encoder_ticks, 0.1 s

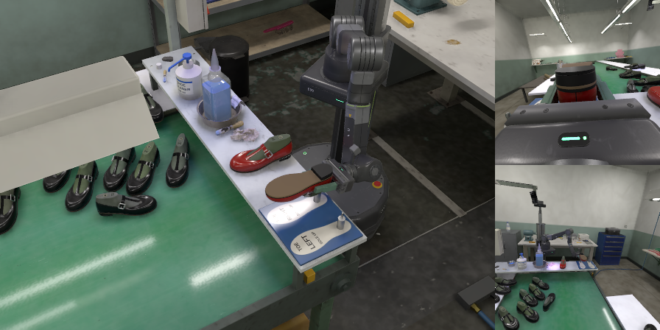R joints -32 75 80 -123 89 159, 711 230 105, 87 -44 21, -45 -89 0, 60. Torso joints 497. Base. Camera 1737 716 1243, -59 -42 -69, -57 82 -1
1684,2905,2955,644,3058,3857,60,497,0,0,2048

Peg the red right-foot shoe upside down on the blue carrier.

1685,2914,2949,641,3064,3859,50,497,0,0,2048
